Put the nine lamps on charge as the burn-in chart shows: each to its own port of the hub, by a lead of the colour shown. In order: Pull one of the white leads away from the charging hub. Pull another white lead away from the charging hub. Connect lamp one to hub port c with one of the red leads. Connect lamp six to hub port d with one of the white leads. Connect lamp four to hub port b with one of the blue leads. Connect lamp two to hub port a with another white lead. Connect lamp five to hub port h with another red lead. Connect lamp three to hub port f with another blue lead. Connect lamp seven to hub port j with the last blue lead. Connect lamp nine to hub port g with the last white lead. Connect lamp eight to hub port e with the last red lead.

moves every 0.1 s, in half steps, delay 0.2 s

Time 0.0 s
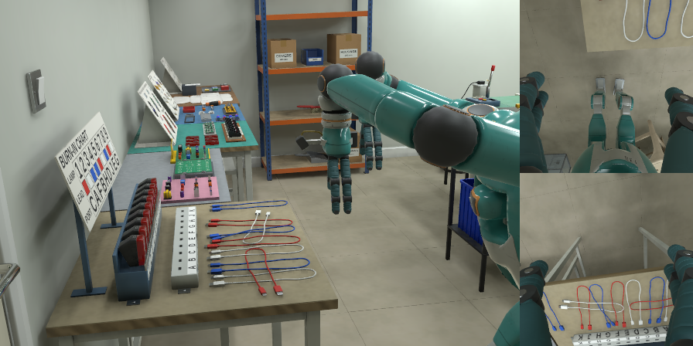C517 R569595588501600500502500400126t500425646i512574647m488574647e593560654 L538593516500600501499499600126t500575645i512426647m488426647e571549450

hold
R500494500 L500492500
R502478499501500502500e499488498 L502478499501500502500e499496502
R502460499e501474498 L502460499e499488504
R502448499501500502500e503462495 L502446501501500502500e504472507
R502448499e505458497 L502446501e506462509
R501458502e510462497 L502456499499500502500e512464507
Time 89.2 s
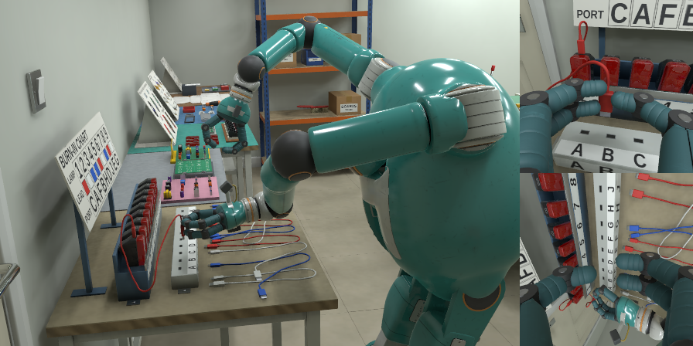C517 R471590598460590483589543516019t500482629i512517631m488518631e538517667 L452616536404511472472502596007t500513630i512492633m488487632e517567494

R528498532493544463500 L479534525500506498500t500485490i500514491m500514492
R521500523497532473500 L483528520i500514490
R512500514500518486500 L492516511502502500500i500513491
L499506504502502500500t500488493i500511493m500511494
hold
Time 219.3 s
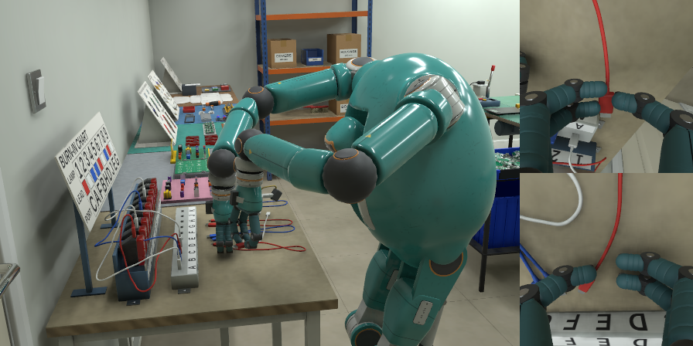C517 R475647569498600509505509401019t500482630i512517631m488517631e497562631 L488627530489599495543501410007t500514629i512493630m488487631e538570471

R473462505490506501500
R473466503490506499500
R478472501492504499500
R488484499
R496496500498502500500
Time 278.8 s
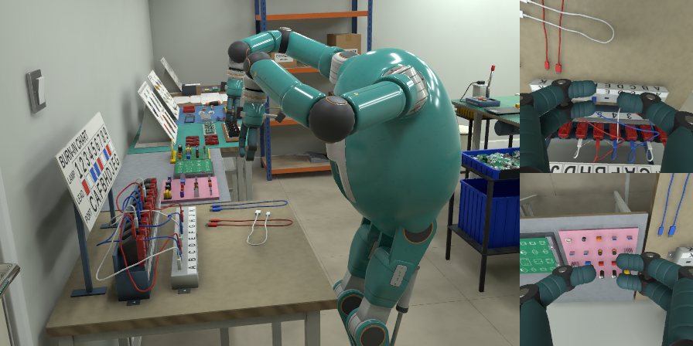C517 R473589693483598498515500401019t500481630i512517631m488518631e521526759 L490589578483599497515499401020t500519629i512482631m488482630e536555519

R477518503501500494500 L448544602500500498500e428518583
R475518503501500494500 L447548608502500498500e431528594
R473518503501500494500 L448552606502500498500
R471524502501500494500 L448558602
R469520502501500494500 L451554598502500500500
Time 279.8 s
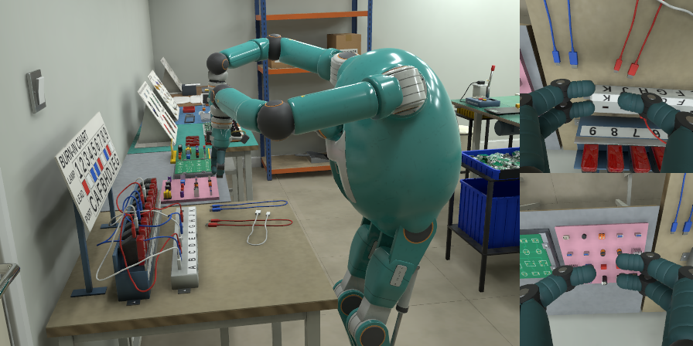C517 R460599694493600499515500401019t500481630i512517631m488518631e512532752 L465616628488599497515499401022t500520629i512481631m488481630e509563564

R482514502501500496500 L481558540
R484512502501500496500 L486548530
R488510500 L489536519
L495520509
R498500500
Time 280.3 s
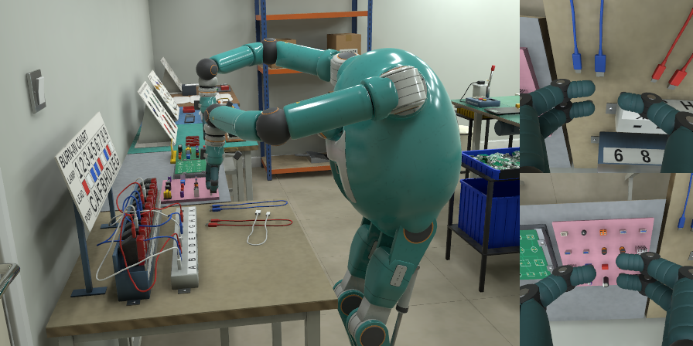C517 R454604695498600499515500401019t500481630i512517631m488518631e508535748 L459631640488599498515500401022t500520629i512481631m488481630e508570579

hold
R500500500
L502504500
L508522501506500501500
L514540500512500502500
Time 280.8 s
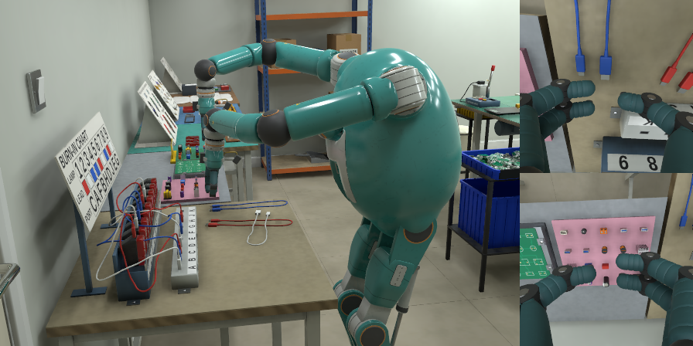C517 R454604695498600499515500401019t500481630i512517631m488518631e507536747 L459633641488599498515500401022t500520629i512481631m488481630e508571581

L516548500514500502500
L514544502512500502500
L508532501
L502520500
L500514500
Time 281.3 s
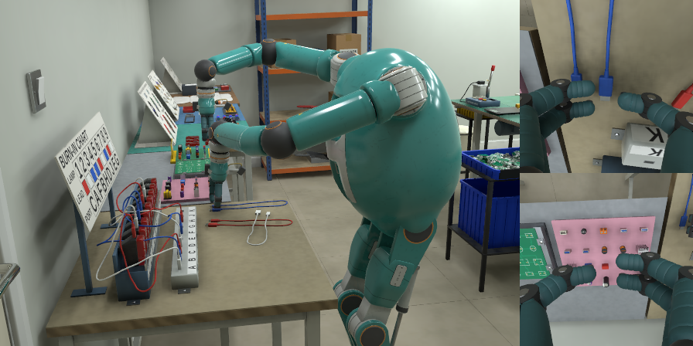C517 R454604694498600499515500401019t500481630i512517631m488518631e507536747 L462643641487599507515509401022t500520629i512481631m488481630e511579575

L500508498
L501504490
L503500480
L503500476
L503500478
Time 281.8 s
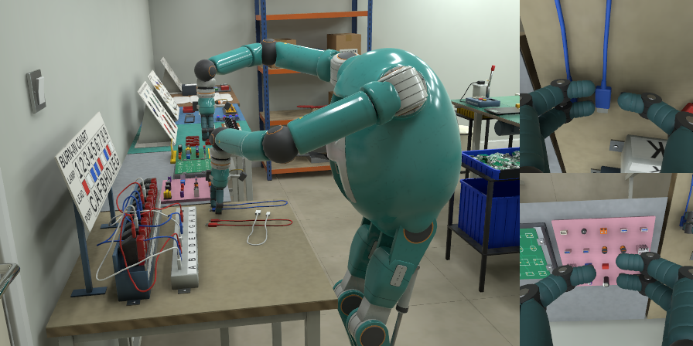C517 R454604695498600499515500401019t500481630i512517631m488518631e507536747 L462647641487599508515509402022t500520629i512481631m488481630e512581575

L506502489496500499500
L506502499490500499500
L505504505488500498500
L505504507488498498500
L504504503492498499500
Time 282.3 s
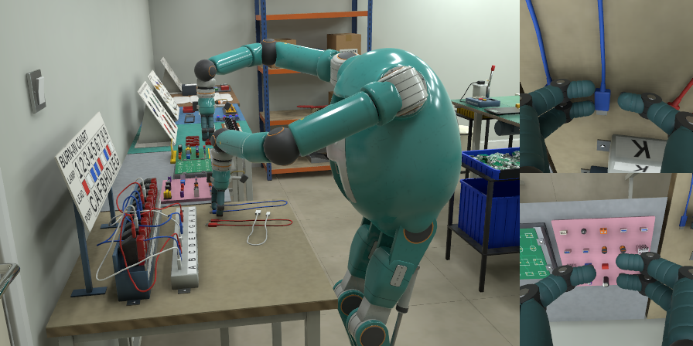C517 R454604694498600499515500401019t500481630i512517631m488518631e507536747 L463647636487599504515506401022t500520629i512481631m488481630e512581572

Li500499501
Li500498501
Li500498502
Lt500496500i500502501m500504500
Lt500495500i500503501m500505500
L502504500i500504501m500505500
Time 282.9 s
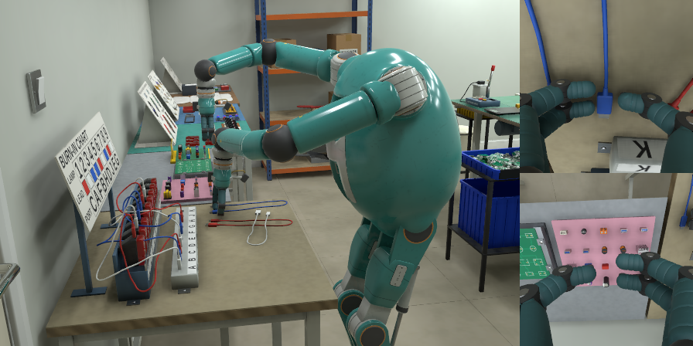C517 R454604695498600499515500401019t500481630i512517631m488518631e507536747 L464647637488599499516501401021t500520629i512482629m488481630e512580575

Lt500497500i500504501m500505500
L500504498t500502500i500504501m500502500
Li500504501m500499500
Li500504501
Li500504501m500499500
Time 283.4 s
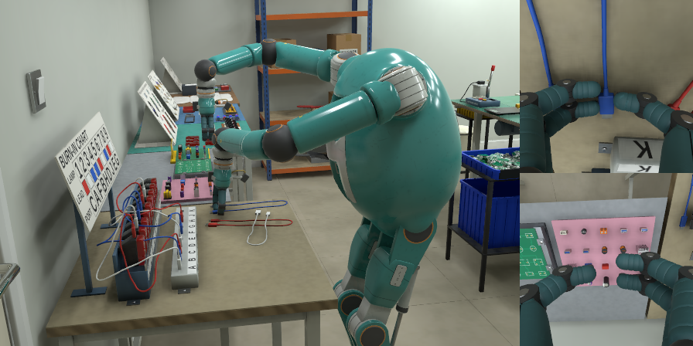C517 R454604695498600499515500401019t500481630i512517631m488518631e507536747 L464647637488599499516501401013t500516629i512487629m488486631e512580576

Li500504501
Li500504501
Li500504501
Li500504501
Lt500496499i500501500m500503499
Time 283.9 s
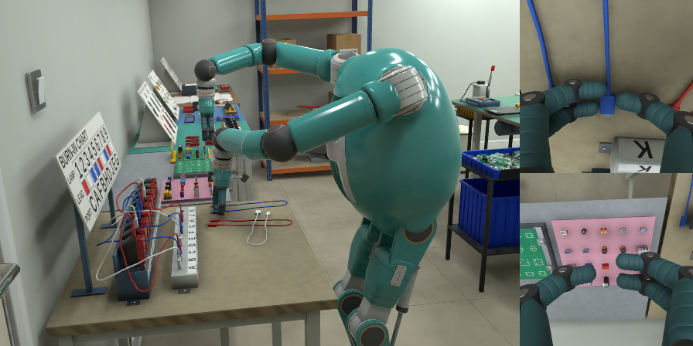C517 R454604695498600499515500401019t500481630i512517631m488518631e507536747 L464647637488599499516501401012t500518629i512492630m488485631e512580576

Lt500490496i500504498m500507497
Lt500485492i500508495m500511494
Lt500486492i500510495m500511494
L500496500t500486492m500511494
L502486500
